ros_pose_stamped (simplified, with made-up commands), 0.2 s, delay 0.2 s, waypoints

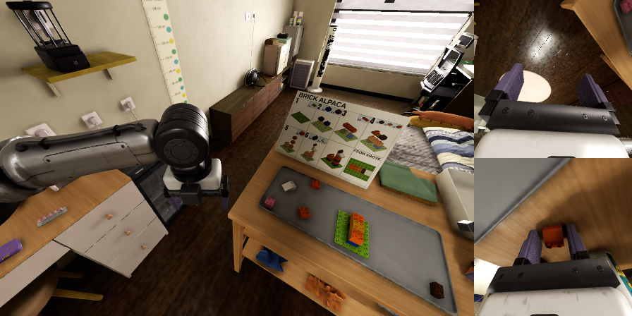R 348 -679 22, -1 -1 -100, 52 -85 0, 46. L 442 78 252, 0 0 -100, 0 -100 0, 94. Base. Camera 242 0 571, 72 0 -69, 0 -100 0
right_pose: {position: {x: 0.3475, y: -0.6791, z: 0.0216}, orientation: {x: 0.963, y: 0.270, z: -0.004, w: 0.002}}
right_gripper: {position: 0.0456}
left_pose: {position: {x: 0.4420, y: 0.0776, z: 0.2522}, orientation: {x: -1.000, y: 0.000, z: 0.000, w: 0.000}}
left_gripper: {position: 0.0940}
base: {forward: 0.0000, left: 0.0000, turn_left: 0.000}

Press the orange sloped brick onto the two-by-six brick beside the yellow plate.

right_pose: {position: {x: 0.3477, y: -0.6790, z: 0.0210}, orientation: {x: 0.963, y: 0.268, z: -0.003, w: 0.002}}
right_gripper: {position: 0.0186}
base: {forward: -0.0002, left: 0.0003, turn_left: 0.000}
